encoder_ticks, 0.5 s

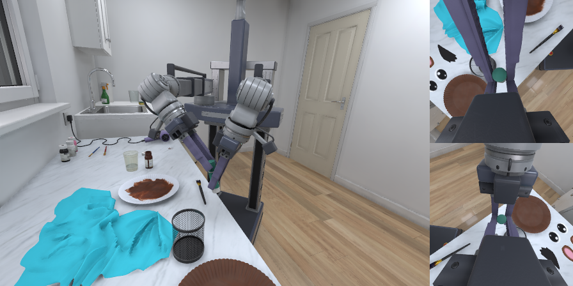R joints -17 166 166 41 -80 -80, 746 198 984, -3 67 -74, 100 4 0, 21. L joints 10 143 158 20 -92 -97, 746 214 937, 2 -34 -94, -100 -4 0, 19. Torso joints 672. Camera 1155 385 1180, -88 -37 -30, -40 91 4
1860,166,166,2518,1133,1142,21,2164,143,158,2271,997,939,19,672

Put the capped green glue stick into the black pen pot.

1858,166,166,2513,1133,1145,0,2165,143,158,2276,996,937,42,672
